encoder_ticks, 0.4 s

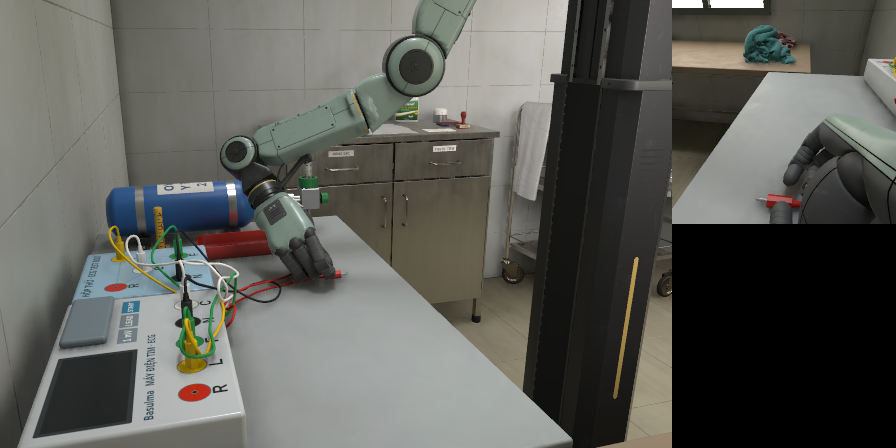R joints 9 19 49 34 -103 -88, 405 56 12, -56 2 -83, 4 100 0, 10, tips 22 36 129, 23 77 131, 8 52 89, -14 48 79. Torso joints 811. Base. Camera 543 999 385, -15 -95 -29, -99 15 0
2147,2266,2602,2435,873,1049,10,22,36,129,23,77,131,8,52,89,-14,48,79,811,0,0,2048

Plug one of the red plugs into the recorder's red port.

2148,2289,2532,2430,914,1021,10,22,35,129,23,77,131,8,52,90,-14,49,79,811,0,0,2048
